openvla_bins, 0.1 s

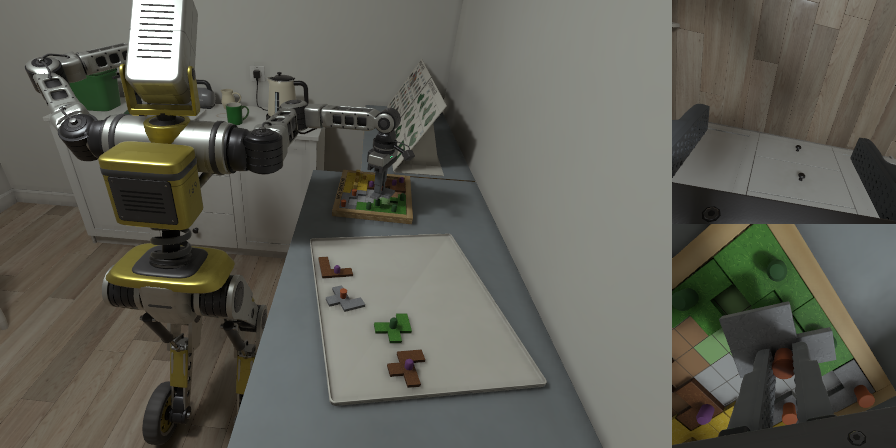R 134 -112 1222, -5 85 53, -49 44 -75, 15. L -613 -379 1375, -4 84 54, -99 -9 5, 110. Base. Camera 644, 4 -84 -54

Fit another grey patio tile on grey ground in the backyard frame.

124 120 141 129 110 116 1 128 128 128 128 128 128 255 128 128 128
